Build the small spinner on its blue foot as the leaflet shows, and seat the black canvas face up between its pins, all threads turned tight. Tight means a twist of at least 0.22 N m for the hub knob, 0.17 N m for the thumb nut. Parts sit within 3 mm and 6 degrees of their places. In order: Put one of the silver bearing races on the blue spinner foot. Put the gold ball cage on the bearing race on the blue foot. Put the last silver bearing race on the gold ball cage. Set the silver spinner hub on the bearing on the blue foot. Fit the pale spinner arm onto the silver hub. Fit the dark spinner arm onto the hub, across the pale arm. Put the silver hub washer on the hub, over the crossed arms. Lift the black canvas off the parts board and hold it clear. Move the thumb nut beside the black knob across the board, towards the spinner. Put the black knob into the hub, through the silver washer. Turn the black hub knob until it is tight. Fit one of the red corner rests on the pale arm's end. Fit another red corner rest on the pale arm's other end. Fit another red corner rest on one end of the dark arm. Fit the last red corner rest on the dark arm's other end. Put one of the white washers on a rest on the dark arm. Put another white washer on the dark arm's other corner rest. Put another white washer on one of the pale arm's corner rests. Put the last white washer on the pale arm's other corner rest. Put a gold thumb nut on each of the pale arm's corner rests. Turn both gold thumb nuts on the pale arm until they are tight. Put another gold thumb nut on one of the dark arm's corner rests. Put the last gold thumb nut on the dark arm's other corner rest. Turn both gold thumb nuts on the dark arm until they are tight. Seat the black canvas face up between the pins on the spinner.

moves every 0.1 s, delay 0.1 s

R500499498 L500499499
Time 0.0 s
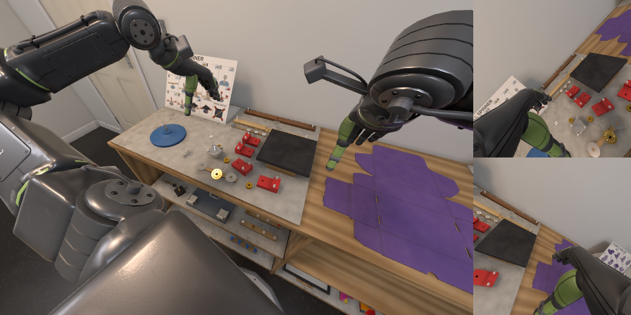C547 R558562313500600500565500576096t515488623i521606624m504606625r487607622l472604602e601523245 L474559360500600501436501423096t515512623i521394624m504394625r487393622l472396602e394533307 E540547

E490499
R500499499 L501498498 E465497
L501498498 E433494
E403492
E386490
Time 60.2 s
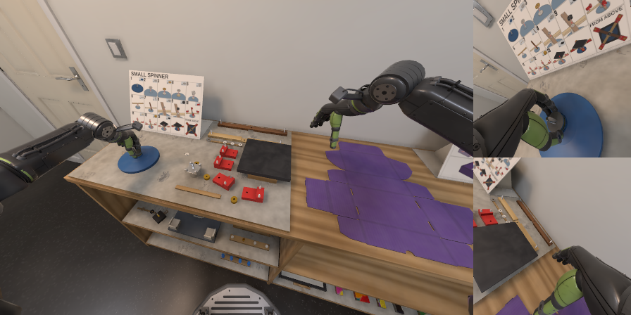C544 R572577358500600500485500599096t515488623i521606624m504606625r487607622l472604602e621547275 L389613378498600501527502404036t515480624i524430626m506429625r490457556l478459551e380561279 E500544

Lt500514500i500485500m500485500r500502504l500500503
Lt500510500i500487500m500488500r500501504l500501503
Lt499506500r500502507l501502506
Li500498500
Lr500500503l500500503
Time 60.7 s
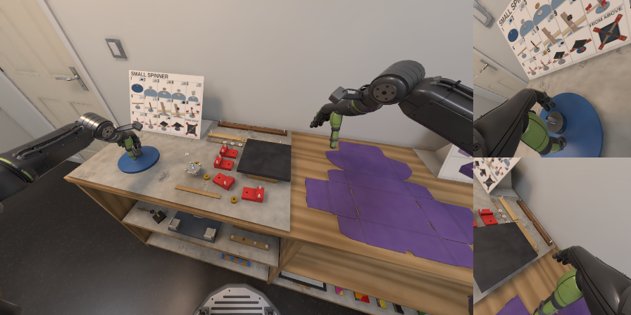C544 R572577358500600500485500599096t515488623i521606624m504606625r487607622l472604602e621547275 L389613378498600501527501404062t515492624i524415626m506415625r490459560l478460555e380561279 E500544

Lr500500502l500500502
L500497499r500500502
L500493499
L500483499r500500502l501500501
L503474498
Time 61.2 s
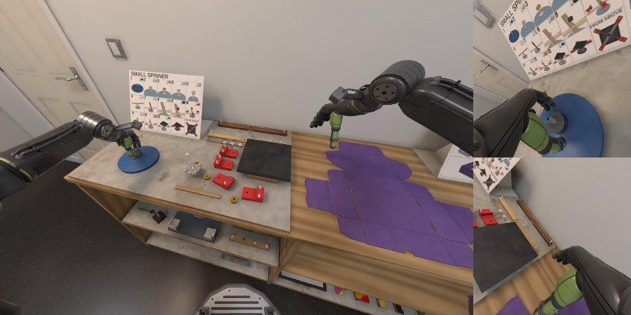C544 R572577358500600500485500599096t515488623i521606624m504606625r487607622l472604602e621547275 L389611378498600501527502404062t515492624i524415626m506415625r490459565l478461559e380561279 E500544

L520473493500504500500
L539476487500508500500
L552482482500512499500e498493498
L558487480499514499500e500495500
L560493480499516499500e502498503
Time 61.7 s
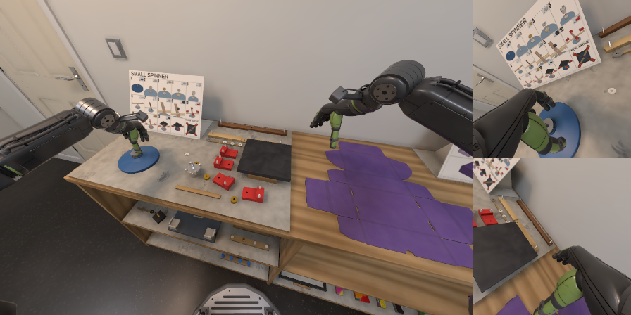C544 R572577358500600500485500599096t515488623i521606624m504606625r487607622l472604602e621547275 L406599372499600501514502401062t515492624i524415626m506415625r490459566l479461560e379557277 E500544

L561495481500517499500e505500507
L560499480499516499500e507500510
L559501479499515499500
L557504480499513499500
L552507483499511499500
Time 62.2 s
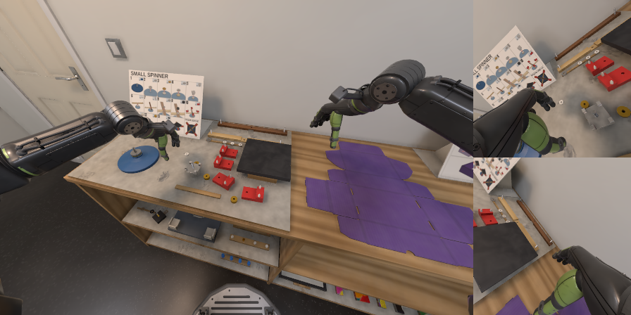C544 R572577358500600500485500599096t515488623i521606624m504606625r487607622l472604602e621547276 L439598362500600501485501401062t515492624i524415626m506415625r490459566l479461560e381556282 E500544

L540510486500507499500
L527510490
L513507494
hold
hold
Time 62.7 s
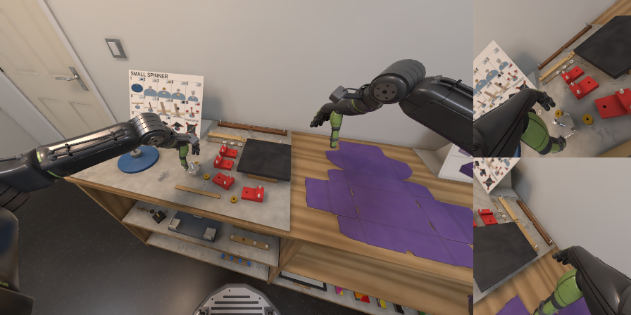C544 R571577358500600500485500599096t515488623i521606624m504606625r487607622l472604602e621547275 L455603357500600501477501403062t515492624i524415626m506415625r490459566l479461560e387559288 E500544

hold
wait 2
L499499500
hold
hold
L499499499
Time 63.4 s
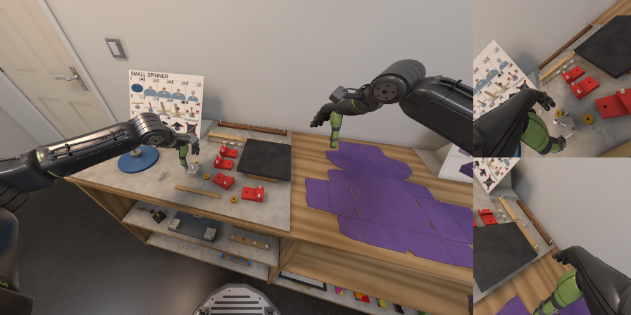C544 R572577358500600500485500599096t515488623i521606624m504606625r487607622l472604602e621547275 L455603357500600501477501403062t515492624i524415626m506415625r490459566l479461560e387559288 E500544

hold
L499500499
L500508499
L500516499e500503500
L500520498
L499518498
L499515499
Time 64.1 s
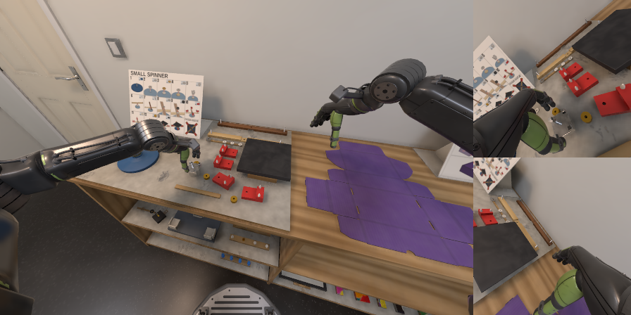C544 R572577358500600500485500599096t515488623i521606624m504606625r487607622l472604602e621547276 L455608357500600501477501403062t515492624i524415626m506415625r490459566l479461560e387560287 E500544

L500512499
L500508499
L500504499
L500501499
hold
